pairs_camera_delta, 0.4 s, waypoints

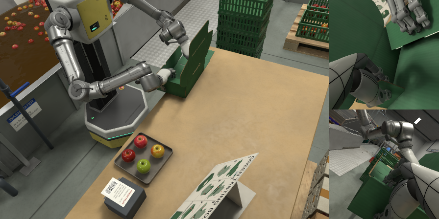R 11 -148 1410, 26 37 89, 41 -88 24, 69, tips 12 12 134, 25 97 136, 7 97 135, -11 98 131. L 170 -251 1474, 44 62 65, -25 -61 75, 2, tips 17 -39 134, 25 -57 135, 7 -58 135, -11 -59 131. Base. Camera 1812, -10 -66 -75

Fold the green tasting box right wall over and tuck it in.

R: position x=-1 y=+9 z=+7 rotation rx=-4.2 ry=-1.5 rz=+1.8 grip=-11 thumb thumb_x=-1 thumb_y=+6 thumb_z=+0 index index_x=+0 index_y=-5 index_z=+0 middle middle_x=+0 middle_y=-4 middle_z=+0 ring ring_x=+0 ring_y=-1 ring_z=+0 | L: position x=-26 y=-35 z=-29 rotation rx=+1.0 ry=+0.5 rz=+3.6 grip=+27 thumb thumb_x=-2 thumb_y=+14 thumb_z=+0 index index_x=+0 index_y=-16 index_z=+0 middle middle_x=+0 middle_y=-15 middle_z=+0 ring ring_x=-1 ring_y=-14 ring_z=+0 | base forward=+0 left=+0 turn_left=+0.0
